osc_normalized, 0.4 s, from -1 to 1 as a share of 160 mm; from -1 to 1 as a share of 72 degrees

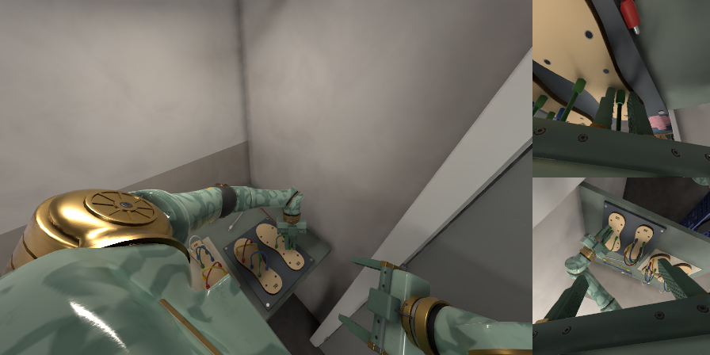R 310 37 306, 18 63 -76, -83 -32 -46, 100. L 430 270 33, -28 -28 -92, 71 -71 0, 19. Base. Head 46 39. Camera 90 61 707, 54 56 -63, 72 -70 0

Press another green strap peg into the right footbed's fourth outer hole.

[0.000, 0.000, 0.000, 0.000, 0.000, 0.000, -0.82, 0.072, 0.082, 0.249, 0.000, 0.000, 0.000, 0.65, 0.000, 0.000, 0.000, 0.000, 0.000]
